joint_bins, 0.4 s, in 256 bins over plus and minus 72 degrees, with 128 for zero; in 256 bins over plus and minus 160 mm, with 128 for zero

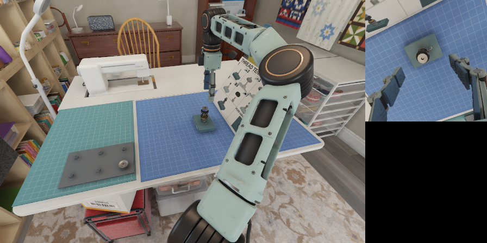R joints 79 53 77 68 -54 94 -72, 441 -403 214, -3 -3 -100, -84 54 1, 90. Torso joints 229. Base. Camera -12 84 613, 60 -45 -66, -60 -80 0

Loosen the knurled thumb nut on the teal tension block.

126 133 122 129 127 120 136 166 128 128 128 128
